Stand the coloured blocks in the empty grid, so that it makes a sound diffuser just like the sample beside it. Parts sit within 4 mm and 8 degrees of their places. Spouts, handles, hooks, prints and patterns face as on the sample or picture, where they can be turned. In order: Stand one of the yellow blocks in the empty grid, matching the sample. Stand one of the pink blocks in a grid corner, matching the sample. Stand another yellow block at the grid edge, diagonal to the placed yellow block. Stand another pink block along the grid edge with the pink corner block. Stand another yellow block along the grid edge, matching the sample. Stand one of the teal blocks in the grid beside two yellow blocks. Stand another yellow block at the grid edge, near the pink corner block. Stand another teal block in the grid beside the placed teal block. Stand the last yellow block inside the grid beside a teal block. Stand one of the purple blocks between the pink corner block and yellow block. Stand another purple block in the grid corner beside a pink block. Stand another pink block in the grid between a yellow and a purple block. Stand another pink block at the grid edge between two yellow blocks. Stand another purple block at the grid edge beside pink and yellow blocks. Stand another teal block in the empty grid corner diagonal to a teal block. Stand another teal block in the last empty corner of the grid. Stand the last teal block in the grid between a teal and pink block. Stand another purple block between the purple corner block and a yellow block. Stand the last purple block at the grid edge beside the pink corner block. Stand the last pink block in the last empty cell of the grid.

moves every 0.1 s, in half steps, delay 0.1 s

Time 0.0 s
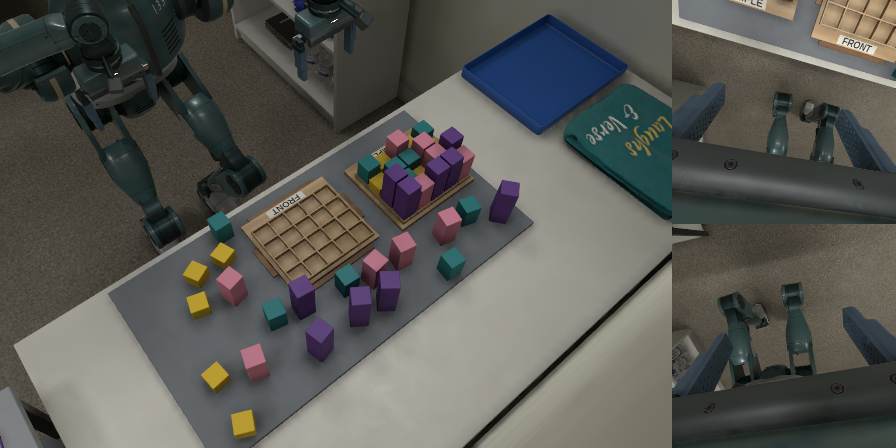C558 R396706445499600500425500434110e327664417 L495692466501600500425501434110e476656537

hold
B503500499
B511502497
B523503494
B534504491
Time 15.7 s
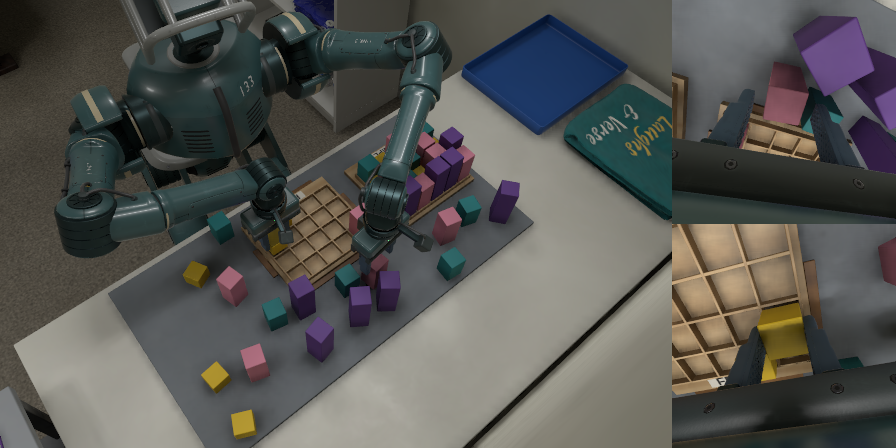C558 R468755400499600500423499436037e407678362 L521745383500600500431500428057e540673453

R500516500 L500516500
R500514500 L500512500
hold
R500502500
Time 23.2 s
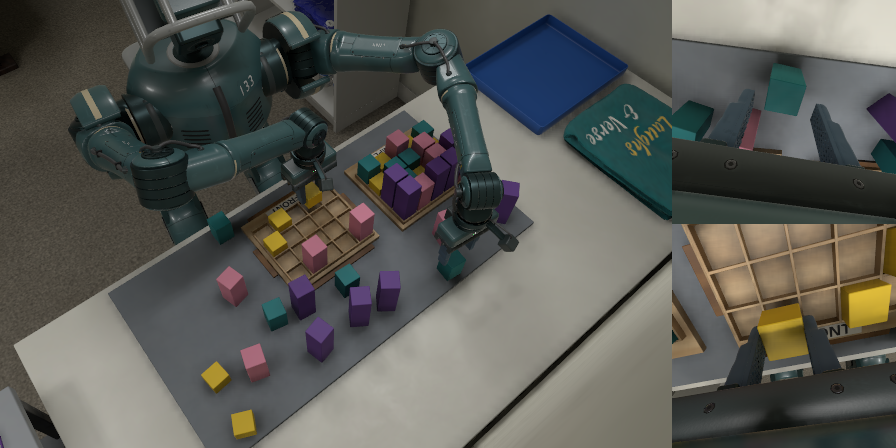C558 R486752428499600500423499437037e433673380 L562746388500600500416500446057e549684462

R500512500 L498508499
R500518500 L500518500
R500520500498500499500 L500526500
R499520502 L500528500
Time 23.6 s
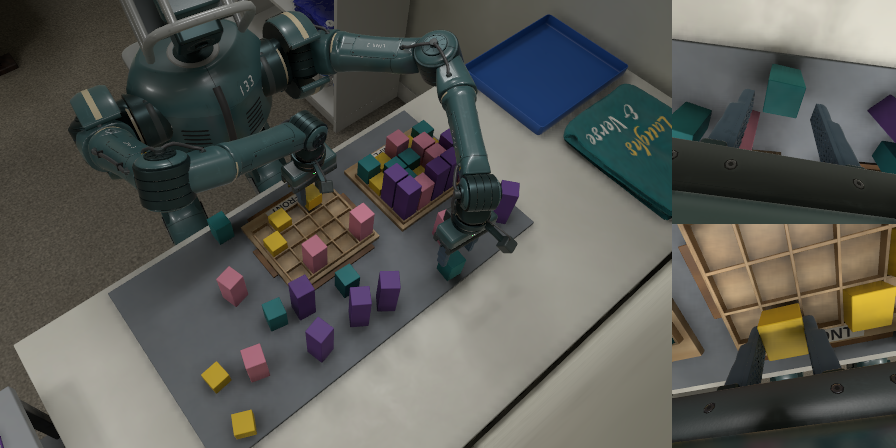C558 R486755428499600500423499437037e434674380 L561749388500600500416500446057e550685462

R499518502 L500526500
R500516500 L500522500
R500512500 L500516500
R500506500
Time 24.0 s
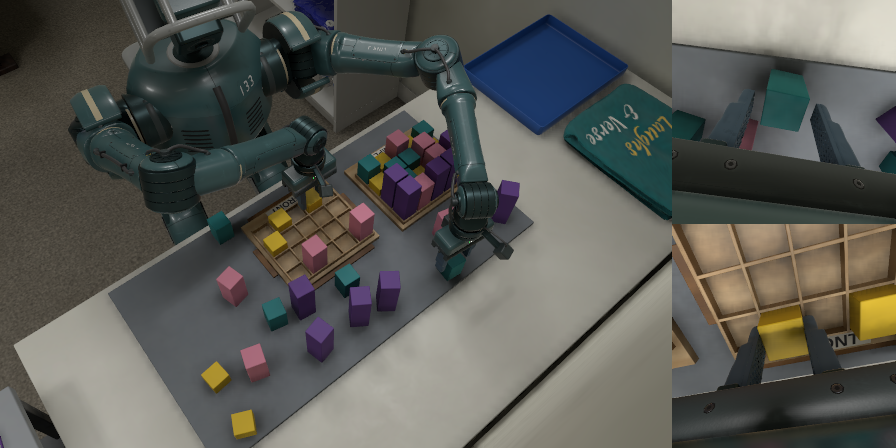C558 R486759428500600499423499437037e435675380 L561754388500600500416500446057e550687461

R500502500
hold
hold
R500502500500500500520 L501500498500500500460
L500500500500500500460
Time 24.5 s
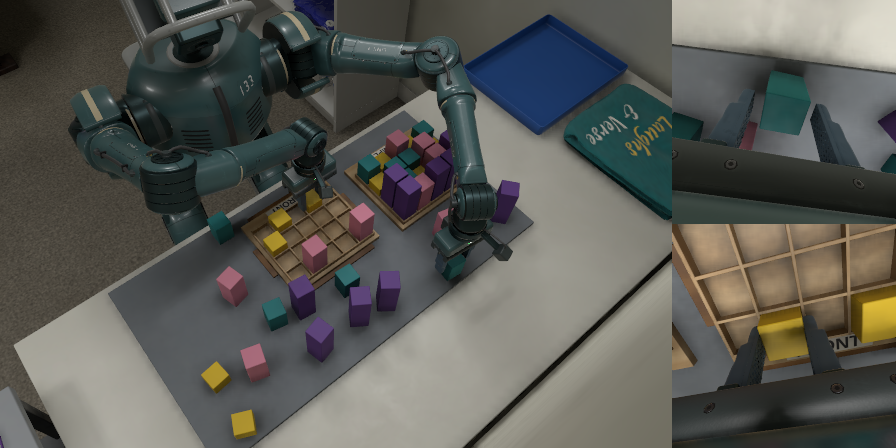C558 R486759428500600499423499437037e435676380 L561755388500600500416500446057e550688461

L498500499500502500460
L500500500500500500460
L500500500500500500462
L500500500
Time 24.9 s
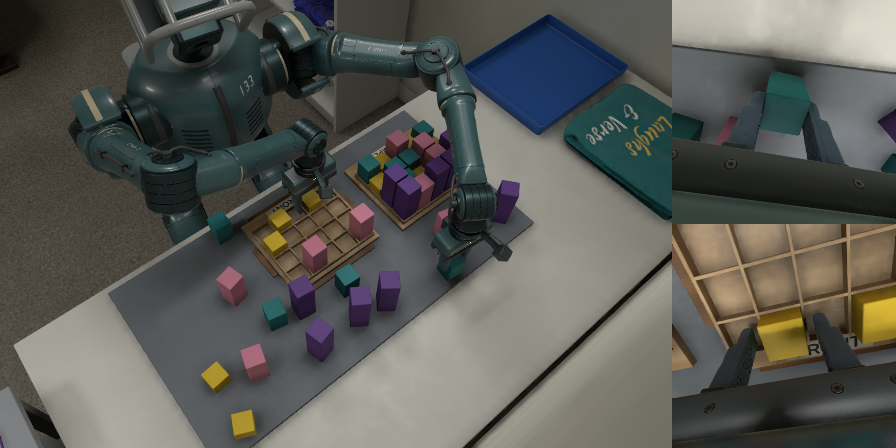C558 R486759428500600499423499437057e435676380 L561755388500600500416500446037e550688461

R501492498 L500496500
R499480498 L500488500
R495460488 L496474501
R488438476500498500500 L491458504
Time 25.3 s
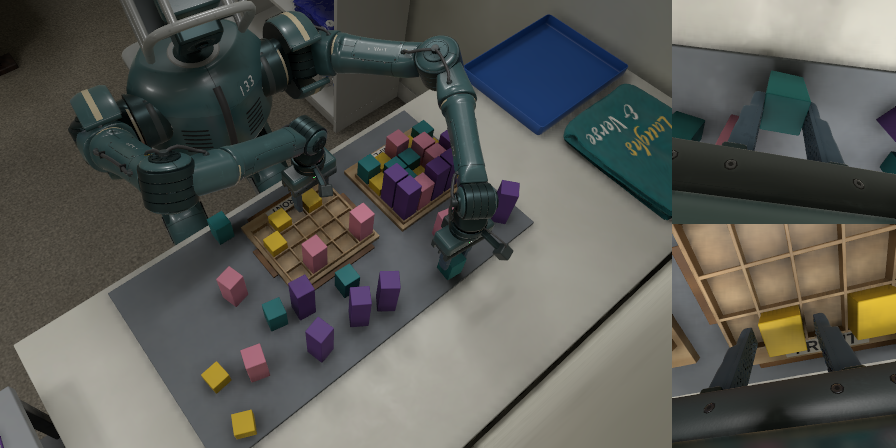C558 R485755427500600499423499437057e433674379 L561752388501600500416500446037e550687462

R480428455 L479444507500498500500
R470436431500498500500 L461434512e493460519
R464452415500496500500e422484459 L443432517502498501500
R460468409e420494458 L431438522502496501500
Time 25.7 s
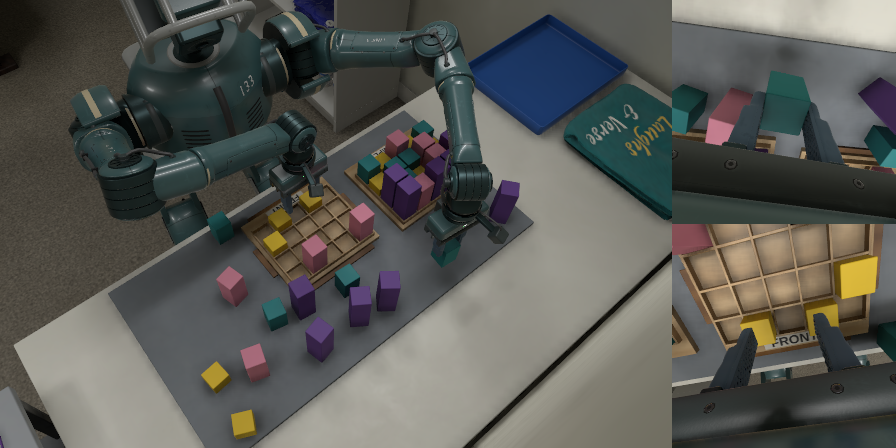C558 R481742415500600499424500435057e423670373 L555740390501600500416500445037e549681464

R459480405499498502500e422504461 L422450525
R459488403499498502500e425512464 L415458528500496500500
R459496403500496500500e426518468 L411464528
R458500400e427522471 L406468529
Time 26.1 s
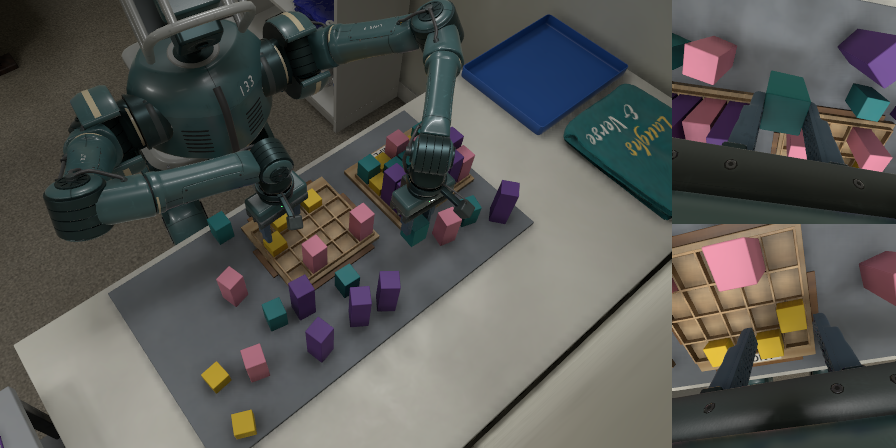C558 R470738391500600500426500433057e401672363 L534728397501600500418501443037e547671471

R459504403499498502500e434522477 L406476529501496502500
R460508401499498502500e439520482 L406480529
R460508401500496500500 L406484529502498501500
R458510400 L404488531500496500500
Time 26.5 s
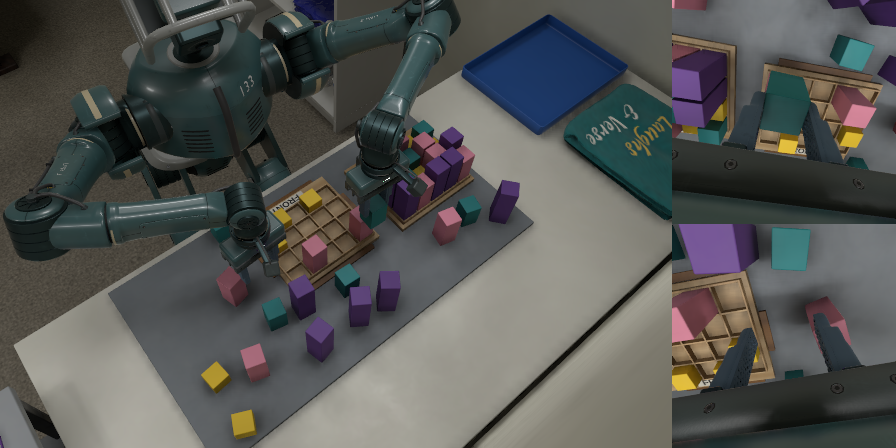C558 R461739369500600500427500432057e387677358 L513724403501600500419501441037e544665471

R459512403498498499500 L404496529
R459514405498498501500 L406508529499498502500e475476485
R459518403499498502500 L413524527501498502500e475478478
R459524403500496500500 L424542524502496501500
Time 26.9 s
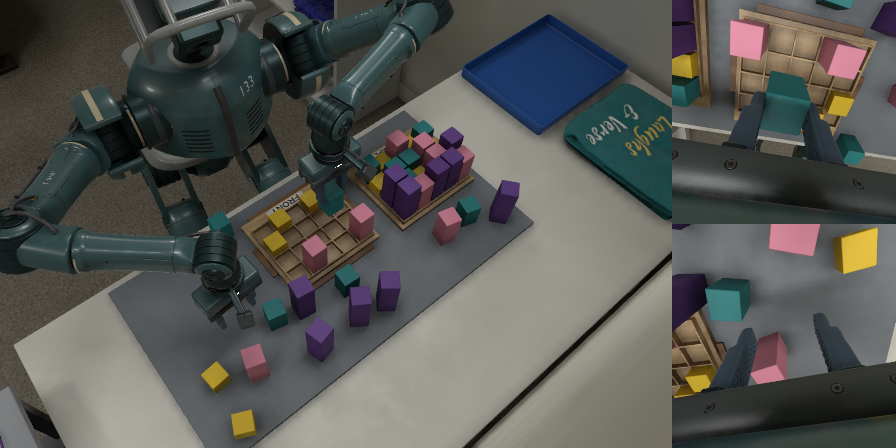C558 R453742350499600500428499430057e379681357 L495725409501600500421501439037e540661470

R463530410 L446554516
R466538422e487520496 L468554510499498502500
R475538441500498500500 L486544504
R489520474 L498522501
